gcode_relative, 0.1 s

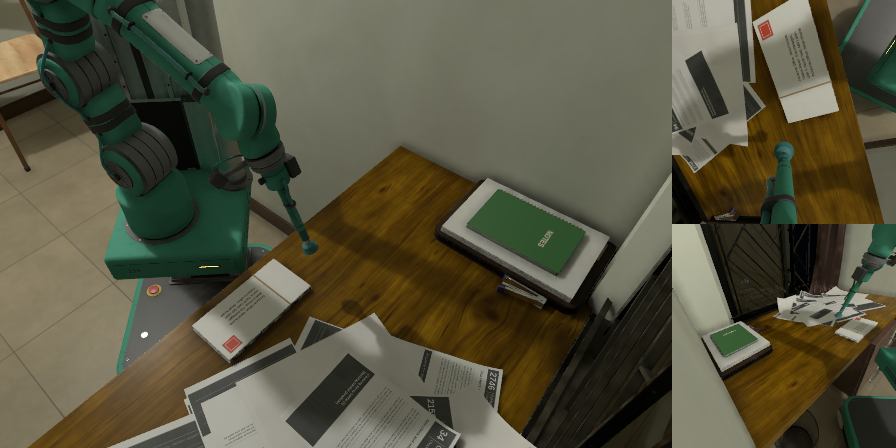R 269 349 105, 17 30 -94, -78 -54 -32, 40. Camera 873 355 833, -67 5 -74, 7 100 0

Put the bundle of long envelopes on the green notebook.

G91 G1 X3.6 Y-21.6 Z-2.9 A-2.1 B0.2 C-2.9 S40.0
